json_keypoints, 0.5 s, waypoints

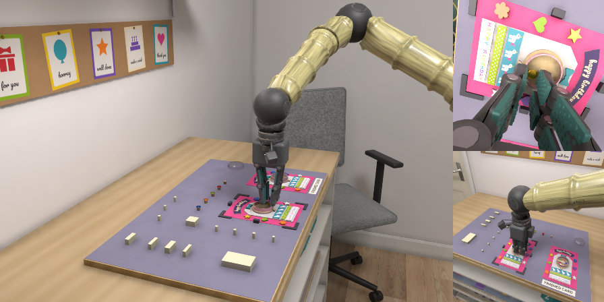R 637 17 51, 0 0 -100, 100 -2 0, 15. Camera 395 978 498, 33 -89 -31, -94 -35 -1
{"arm": {"points": [637.3, 16.4, 171.4, 619.5, 16.8, 51.5, 654.3, 16.3, 51.4]}}

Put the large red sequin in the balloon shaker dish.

{"arm": {"points": [637.5, 16.0, 177.0, 617.4, 16.4, 57.1, 657.0, 15.8, 56.9]}}
